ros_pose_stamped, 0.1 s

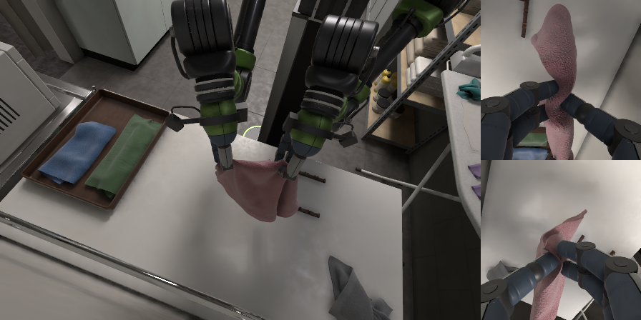R 641 -129 1214, 7 13 -99, -85 -52 -12, 0, tips 0 -11 145, 12 5 146, -12 6 147. L 615 -9 1214, 16 -10 -98, 98 14 15, 0, tips 0 8 142, 12 -9 146, -12 -8 145. Base. Camera 862 -57 1628, -48 -8 -87, -32 94 9
right_pose: {position: {x: 0.6407, y: -0.1286, z: 1.2143}, orientation: {x: -0.872, y: 0.485, z: 0.002, w: 0.071}}
right_gripper: {position: 0.0000}
right_thumb: {thumb_x: 0.0000, thumb_y: -0.0111, thumb_z: 0.1451}
right_index: {index_x: 0.0115, index_y: 0.0049, index_z: 0.1463}
right_middle: {middle_x: -0.0115, middle_y: 0.0057, middle_z: 0.1468}
left_pose: {position: {x: 0.6152, y: -0.0091, z: 1.2138}, orientation: {x: 0.654, y: 0.750, z: 0.017, w: 0.093}}
left_gripper: {position: 0.0000}
left_thumb: {thumb_x: 0.0000, thumb_y: 0.0076, thumb_z: 0.1424}
left_index: {index_x: 0.0115, index_y: -0.0095, index_z: 0.1455}
left_middle: {middle_x: -0.0115, middle_y: -0.0083, middle_z: 0.1452}
base: {forward: 0.0000, left: 0.0000, turn_left: 0.000}

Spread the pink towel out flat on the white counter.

right_pose: {position: {x: 0.6449, y: -0.1786, z: 1.2103}, orientation: {x: -0.845, y: 0.530, z: 0.003, w: 0.069}}
right_thumb: {thumb_x: 0.0000, thumb_y: 0.0040, thumb_z: 0.1384}
right_index: {index_x: 0.0115, index_y: -0.0068, index_z: 0.1406}
right_middle: {middle_x: -0.0115, middle_y: -0.0070, middle_z: 0.1407}
left_pose: {position: {x: 0.6280, y: -0.0573, z: 1.2099}, orientation: {x: 0.674, y: 0.734, z: 0.011, w: 0.083}}
left_thumb: {thumb_x: 0.0000, thumb_y: 0.0002, thumb_z: 0.1394}
left_index: {index_x: 0.0115, index_y: -0.0010, index_z: 0.1421}
left_middle: {middle_x: -0.0115, middle_y: -0.0014, middle_z: 0.1423}
